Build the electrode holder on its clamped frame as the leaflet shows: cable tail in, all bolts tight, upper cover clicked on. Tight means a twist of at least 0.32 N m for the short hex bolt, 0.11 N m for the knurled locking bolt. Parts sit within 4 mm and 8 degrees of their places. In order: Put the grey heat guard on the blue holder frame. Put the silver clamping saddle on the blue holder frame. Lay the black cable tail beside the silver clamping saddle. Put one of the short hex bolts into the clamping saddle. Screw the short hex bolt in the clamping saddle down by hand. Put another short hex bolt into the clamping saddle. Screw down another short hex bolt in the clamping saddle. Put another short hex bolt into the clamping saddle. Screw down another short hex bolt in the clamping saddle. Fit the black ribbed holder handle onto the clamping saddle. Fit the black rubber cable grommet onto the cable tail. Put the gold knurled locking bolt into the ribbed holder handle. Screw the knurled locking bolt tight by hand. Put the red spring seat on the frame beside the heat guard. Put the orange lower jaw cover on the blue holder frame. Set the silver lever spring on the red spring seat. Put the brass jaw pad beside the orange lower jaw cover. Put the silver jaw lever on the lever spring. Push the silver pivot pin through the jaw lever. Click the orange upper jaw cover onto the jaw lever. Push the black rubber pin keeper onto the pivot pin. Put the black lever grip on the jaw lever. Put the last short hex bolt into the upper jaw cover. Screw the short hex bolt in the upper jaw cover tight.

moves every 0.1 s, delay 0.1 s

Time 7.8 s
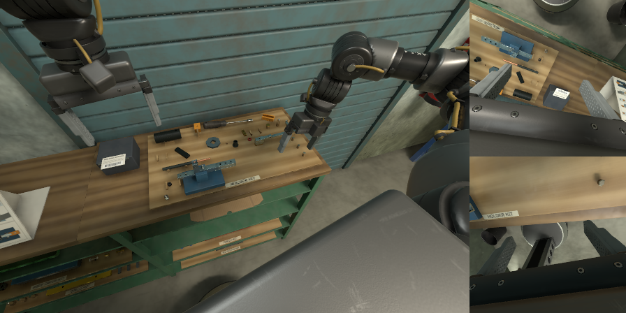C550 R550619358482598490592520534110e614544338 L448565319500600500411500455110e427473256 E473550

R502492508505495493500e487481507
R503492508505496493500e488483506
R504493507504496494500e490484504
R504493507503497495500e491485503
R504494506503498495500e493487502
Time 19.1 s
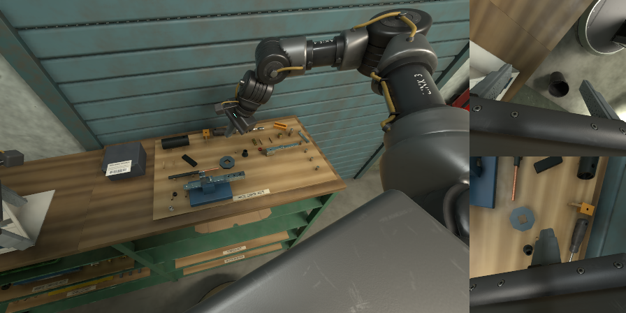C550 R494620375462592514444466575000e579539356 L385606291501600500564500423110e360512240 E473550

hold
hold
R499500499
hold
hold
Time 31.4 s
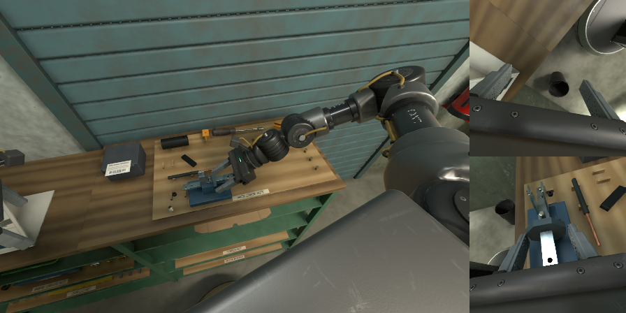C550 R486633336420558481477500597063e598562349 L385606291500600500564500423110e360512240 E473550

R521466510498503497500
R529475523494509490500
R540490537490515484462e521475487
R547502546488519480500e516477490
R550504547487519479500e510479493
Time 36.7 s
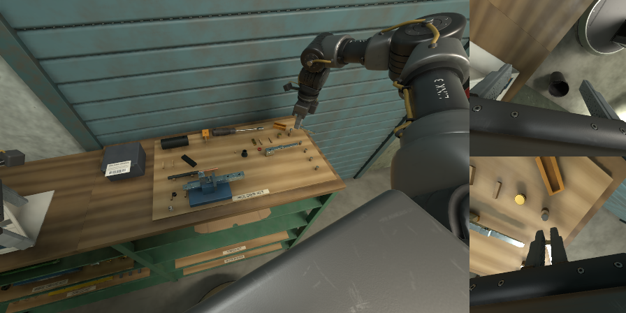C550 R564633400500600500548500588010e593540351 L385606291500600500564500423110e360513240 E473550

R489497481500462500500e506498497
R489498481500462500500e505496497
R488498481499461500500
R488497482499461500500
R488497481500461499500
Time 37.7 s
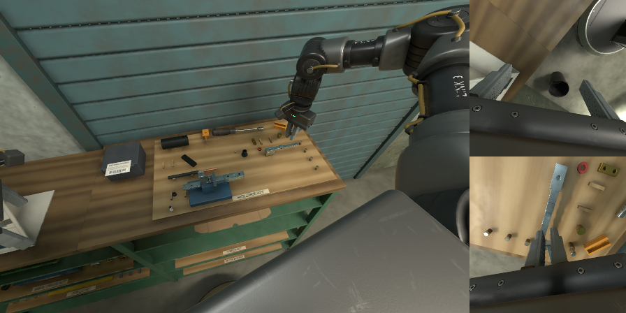C550 R552630381500600500425500566010e597537348 L385606291500600500564500423110e360512240 E473550

R488497481500461500500
R488498481499462500500
R488498481499462500500e495493501
R489498482500461500500e494492501
R489497482500461500500
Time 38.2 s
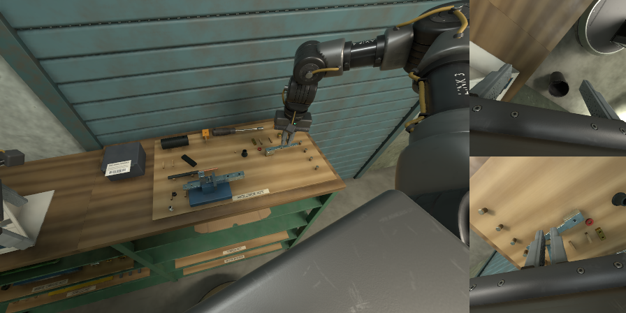C550 R546629372500600500400500505010e596535348 L385606291500600500564500423110e360512240 E473550

R489497481500462500500
R488497481499462500500
R488498481499462500500
R488498482500462500500e491493502
R488498481500461500500e493499503
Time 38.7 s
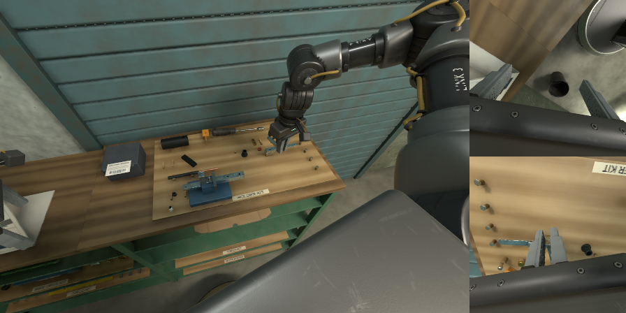C550 R540628362500600500423500436010e592531349 L385606291500600500564500423110e360513240 E473550

R488497481500461500500e494503503
R489497481499461500500
R489498482499461500500
R488497482500462500500
R488500481500462500500
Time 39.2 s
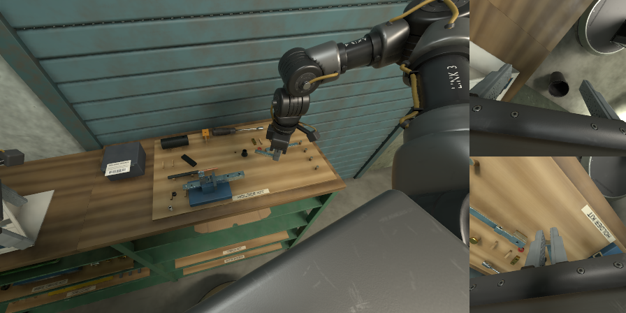C550 R534627353500600500480500402010e588531351 L385605291500600500564500423110e360512240 E473550

R490508484500467500500
R491517488499475500500e485508507
R489519491499486500500e483508508
R487514495500494500500
R490507497
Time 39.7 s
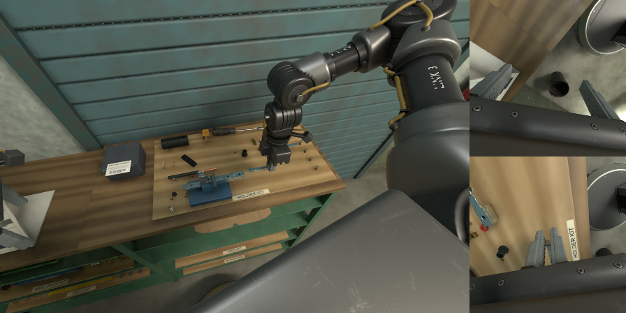C550 R529632347501600500523500403010e582534354 L385606291500600500564500423110e360513240 E473550

hold
hold
hold
hold
hold
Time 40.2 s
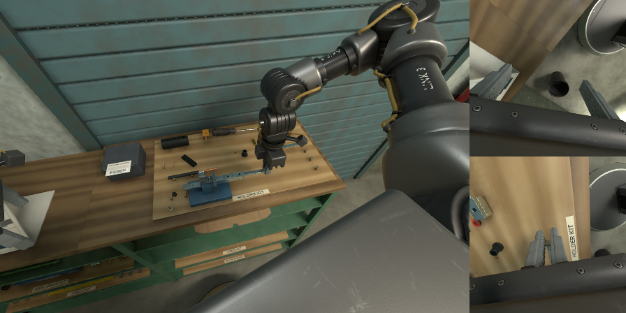C550 R527634346501600500524500403010e578535355 L385606291500600500564500423110e360513240 E473550

R499500500500499500500
R499500500500498500500
hold
R500500500500499500500
hold
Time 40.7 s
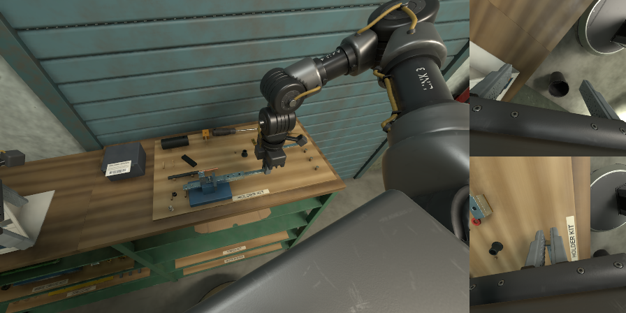C550 R527634346501600500525500403010e578535355 L385606291500600500564500423110e360513240 E473550

hold
R499499500
hold
R498499499
R497500499
R496500499
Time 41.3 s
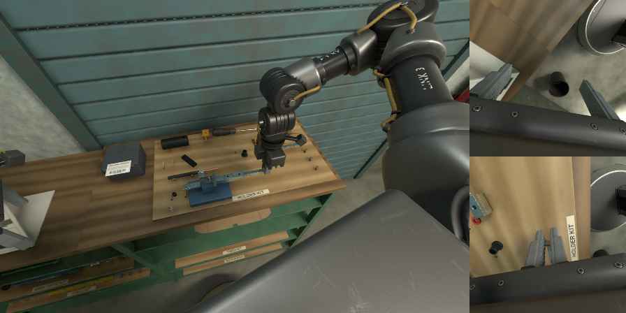C550 R526634346501600500526500403010e577535355 L385606291500600500564500423110e360513240 E473550

R495500499
R500500500
hold
R500499500
hold
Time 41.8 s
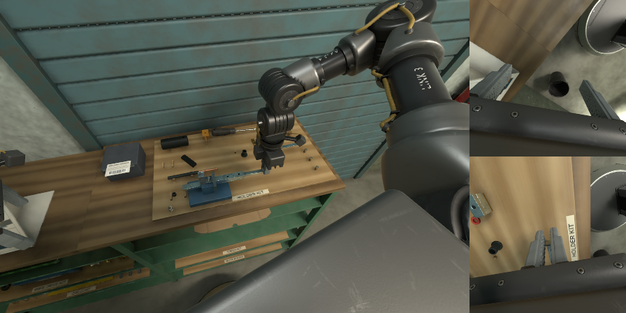C550 R526634346501600500526500403010e577535355 L385606291500600500564500423110e360513240 E473550

hold
hold
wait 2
R498500499
R496500499
R495500498
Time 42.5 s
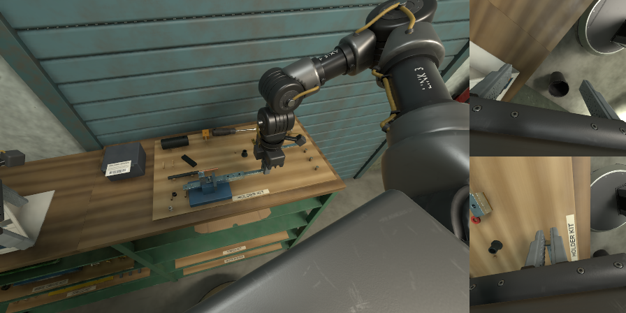C550 R526634346501600500526500403010e577535355 L385606291500600500564500423110e360513240 E473550

R500500500
hold
hold
hold
hold
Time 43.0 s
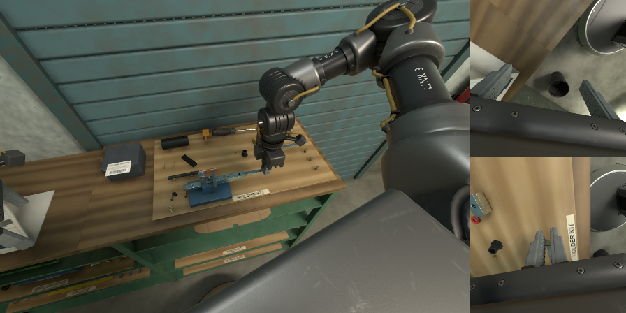C550 R526634346501600500526500403010e578535355 L385606291500600500564500423110e360513240 E473550

hold
R502499500
R503499500
R503499500
hold
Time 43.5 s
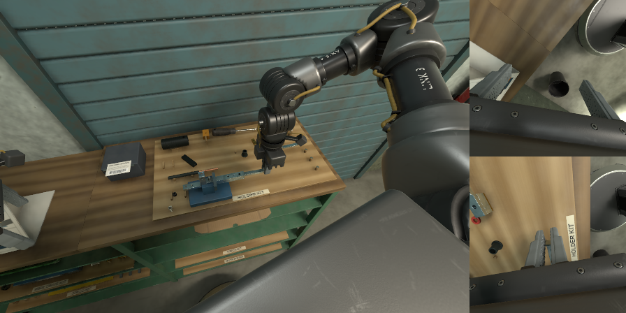C550 R526633346501600500526500403010e578535355 L385606291500600500564500423110e360513240 E473550

hold
hold
R500500500500499500500
R499500500
R499500500500499499500
hold
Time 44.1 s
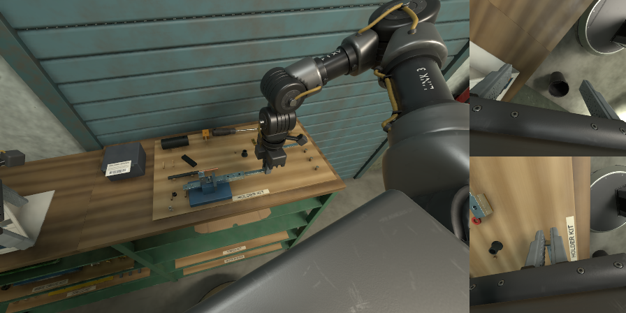C550 R527633346501600500527500404010e579535355 L385606291500600500564500423110e360513240 E473550

hold
hold
R500499499
R499499499
R497500499
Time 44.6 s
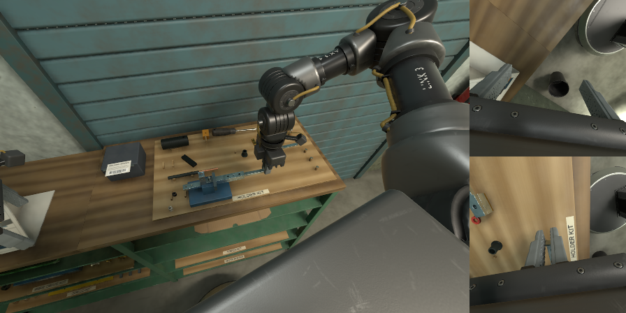C550 R526633346502600500527500404010e578535355 L385606291500600500564500423110e360513240 E473550

R496500499
R496500499
R496499499
R497500499
R498500499
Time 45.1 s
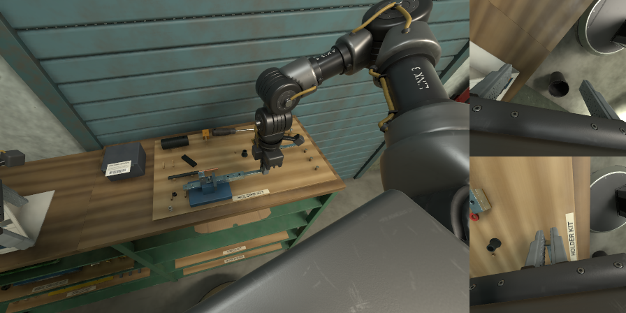C550 R525633345502600500527500404010e576535356 L385606291500600500564500423110e360513240 E473550

hold
hold
hold
R493500498
R485500496
R478500494
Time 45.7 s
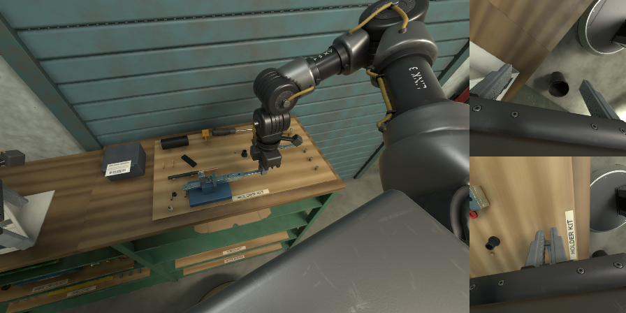C550 R522634345501600500527500404010e574535356 L385606291500600500564500423110e360513240 E473550

R475500494
R477500495
R482500496
R491500497
hold
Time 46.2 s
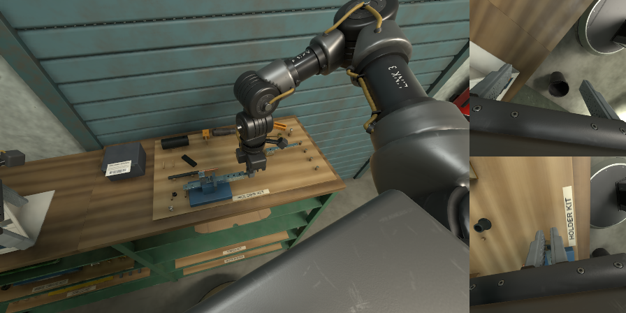C550 R512634342502600500527500404010e562535358 L385606291500600500564500423110e360513240 E473550

hold
hold
hold
R499500500
hold
R498499500
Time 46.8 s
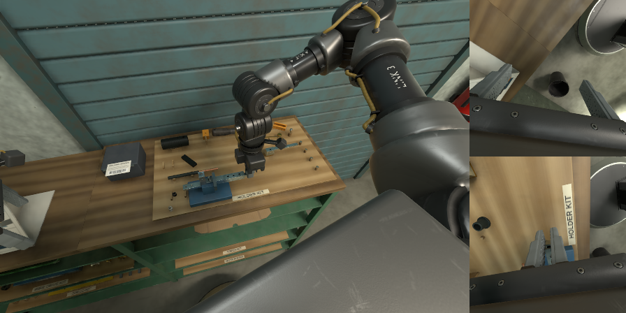C550 R512634342502600500527500404010e561535358 L385606291500600500564500423110e360513240 E473550

R497499500
R497500499
R497500499
R498500499
hold
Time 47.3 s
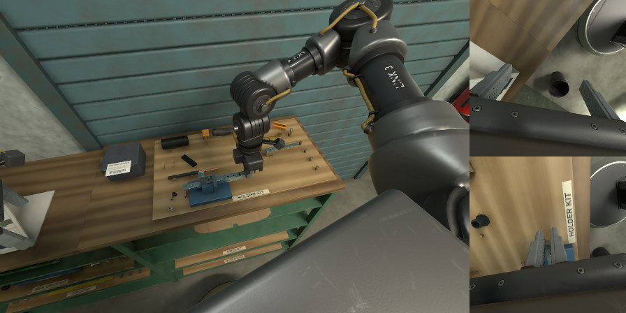C550 R510634342502600500527500404010e560535358 L385606291500600500564500423110e360513240 E473550

hold
R500500500501500501510
R500500500501500501507
R500500500500500500500
hold
hold
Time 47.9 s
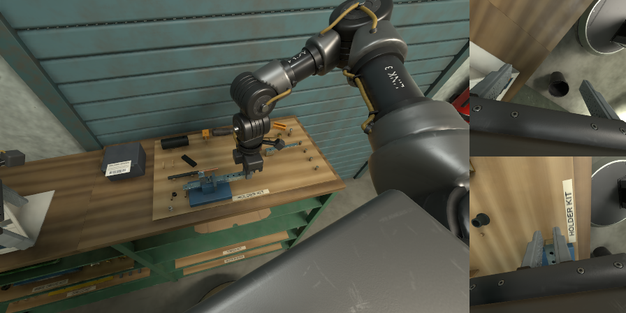C550 R510634342501600501527501404017e560535358 L385606291500600500564500423110e360513240 E473550

hold
R500488500e500487497
R500475499500501500500
R497462500500504500500
R494461500500510500500
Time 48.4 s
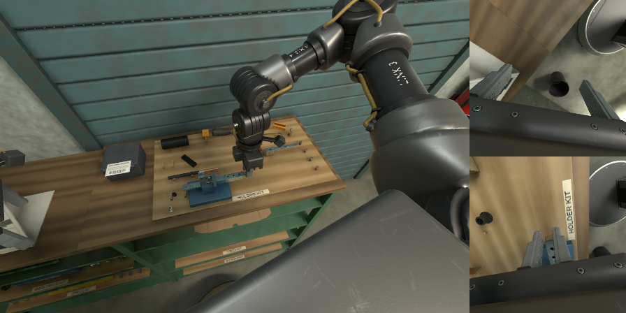C550 R510627342501600501526500403017e561528356 L385606291500600500564500423110e360513240 E473550

R486473502500522500500
R480490503500534500508
R476502503500539500500
R475504504500541501500e478503501
R476503503501541501500
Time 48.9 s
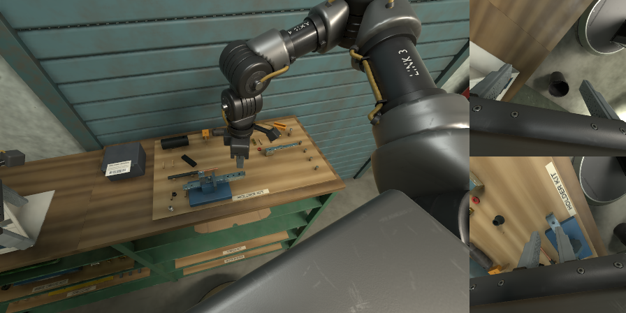C550 R502619343501600500479501402025e554524355 L385606291500600500564500423110e360513240 E473550

R476503503501541501500
R476503502501540500500
R476503503500540500500
R476503504500541501500
R476503504500541501500
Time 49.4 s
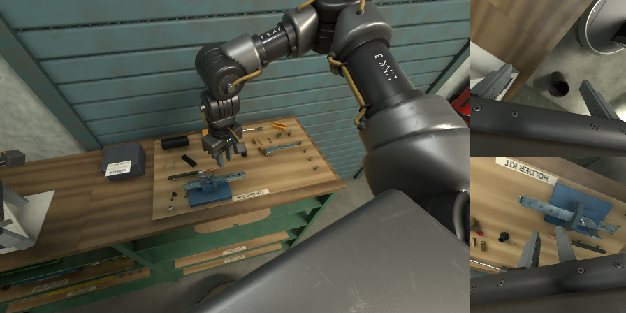C550 R491620345501600500425501434025e545527356 L385606291500600500564500423110e360513240 E473550

R475503503501541501500e478506498
R476502503501540500500e476498495
R476502503500541500500e475495493
R475502503500541501500e477500494
R476503504500541501500e480507496
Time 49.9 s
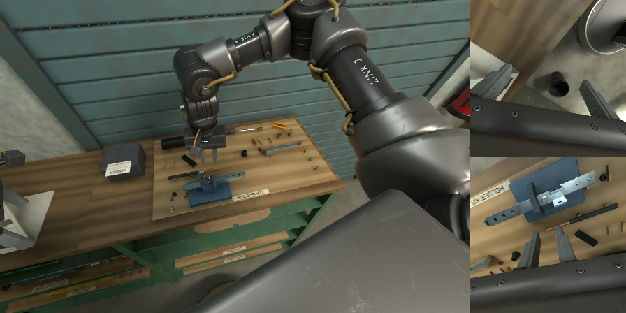C550 R478622347501600500400501506025e532529353 L385606291500600500564500423110e360513240 E473550

R476503504500541501500
R477503503500540500500e479507495
R476503503501540500500e476501492
R475502503501540500500e477502492
R475503503500541501500e478508493
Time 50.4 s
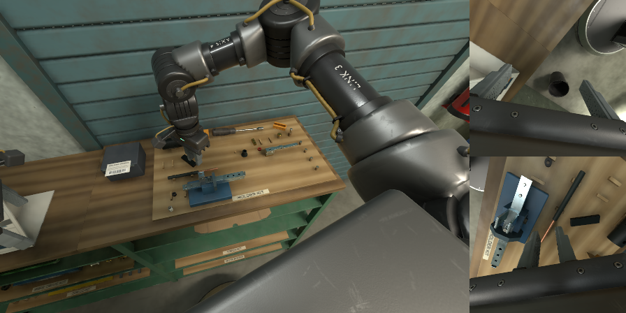C550 R467623348500600500423500563025e523531351 L385606291500600500564500423110e360512240 E473550

R477507503500540501500
R480512503500536501500e481513494
R486518502500524500500e484509494
R493522501500511500500e490510497
R499516500
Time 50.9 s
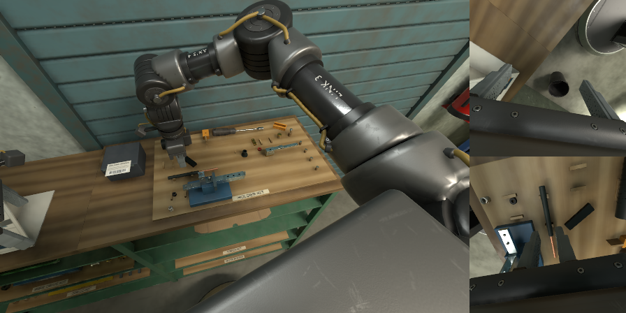C550 R456629350500600500476500597025e512537348 L385606291500600500564500423110e360513240 E473550

hold
hold
hold
hold
R500511500
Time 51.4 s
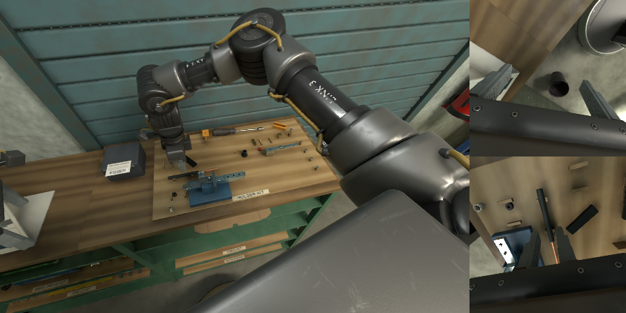C550 R456632350500600500476500597025e512538348 L385606291500600500564500423110e360513240 E473550

R500522500500500501500
R501529500
R501529500
R500523500
R500515499
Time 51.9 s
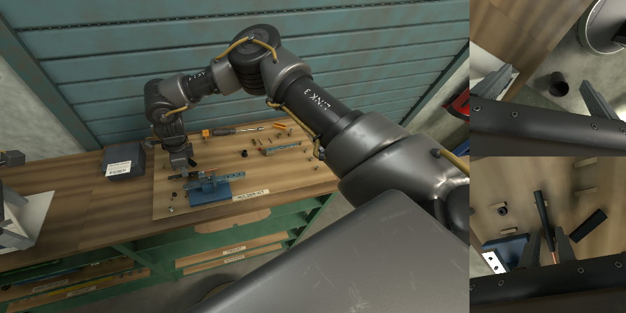C550 R456642350499600500476500597025e512546349 L385606291500600500564500423110e360513240 E473550

R499506500
hold
R500500500
R501500500
R501500500500500500475
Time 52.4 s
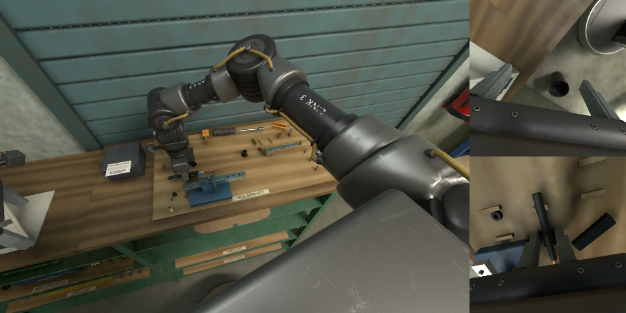C550 R456646350499600500476500597025e511549349 L385606291500600500564500423110e360513240 E473550

hold
hold
hold
hold
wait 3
R500489500
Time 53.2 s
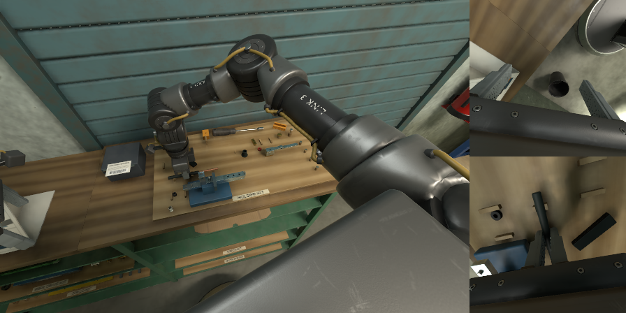C550 R456646350499600500476500597010e511549349 L385606291500600500564500423110e360513240 E473550

R500477500
R500463500e504471499
R500454499
R502444499500499500500
R505440499499495500500
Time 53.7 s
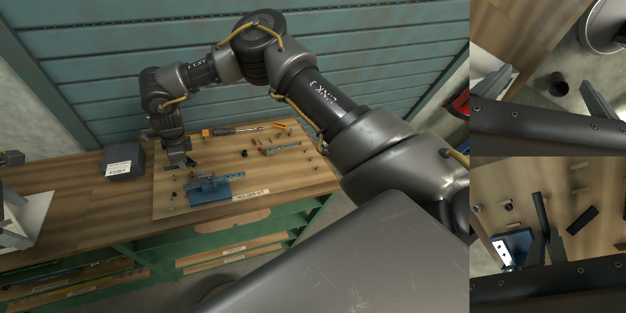C550 R456631350499600500476499597010e513539348 L385606291500600500564500423110e360513240 E473550

R516450500500484499500
R528465500500472499500
R536484500500465499500
R538494501500462500500e534484507
R538500501500461500500e533487506
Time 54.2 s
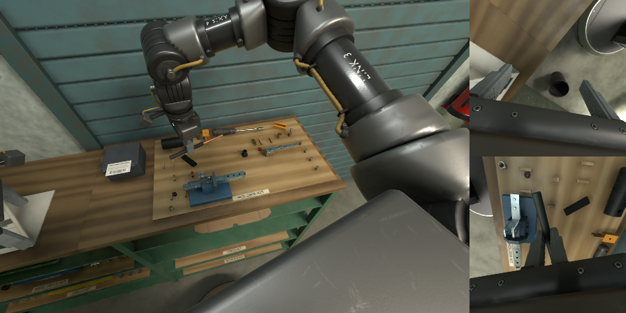C550 R467612350499600500441499581010e524523349 L385606291500600500564500423110e360513240 E473550

R538500500500461500500e533488505
R538500500500462499500
R538499500500461499500
R537499500500462500500
R537500500500462500500
